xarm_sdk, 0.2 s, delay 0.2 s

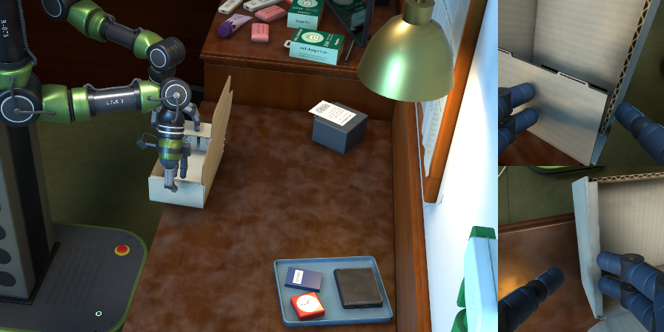R 390 -136 794, 4 20 -98, 6 98 20, 27, tips 0 -23 145, 12 22 146, -12 22 146. L 354 111 769, 44 2 -90, -90 -7 -44, 66, tips 0 38 145, 12 -46 146, -12 -44 146. Base. Camera 697 -1549 1955, -7 79 -61, 99 12 4
right.set_servo_cartesian([390.3, -135.6, 793.7, 168.4, 1.6, 176.4])
right.set_gripper_position(185)
right.move_thumb(0.0, -22.9, 145.2)
right.move_index(11.5, 21.6, 146.5)
right.move_middle(-11.5, 21.6, 146.2)
left.set_servo_cartesian([353.7, 110.6, 769.2, -154.1, -0.7, -86.1])
left.set_gripper_position(442)
left.move_thumb(0.0, 37.6, 145.2)
left.move_index(11.5, -46.2, 145.9)
left.move_middle(-11.5, -44.0, 145.8)
base.move(0.0, 0.0, 0.0)

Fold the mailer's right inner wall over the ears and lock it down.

right.set_servo_cartesian([392.2, -138.1, 779.4, 167.9, 0.0, 176.8])
right.move_index(11.5, 21.8, 146.4)
right.move_middle(-11.5, 21.7, 146.2)
left.set_servo_cartesian([352.0, 112.3, 760.3, -156.1, -0.2, -85.9])
left.set_gripper_position(341)
left.move_thumb(0.0, 36.0, 145.1)
left.move_index(11.5, -38.8, 146.5)
left.move_middle(-11.5, -35.5, 146.3)
base.move(0.1, 0.0, 0.0)
